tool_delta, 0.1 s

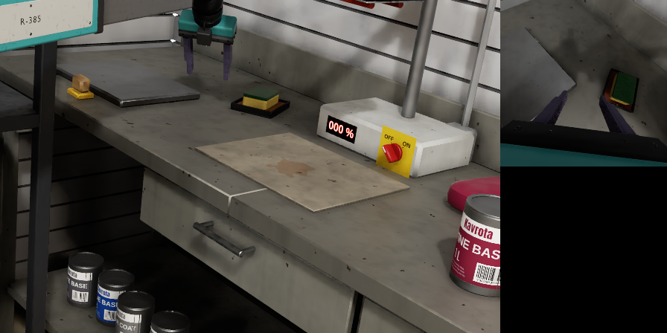R -43 490 1988, 8 86 51, 99 0 -15, 79. Camera 1464, 4 34 94, 99 -12 0

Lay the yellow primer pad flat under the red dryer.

R491448488510503484477
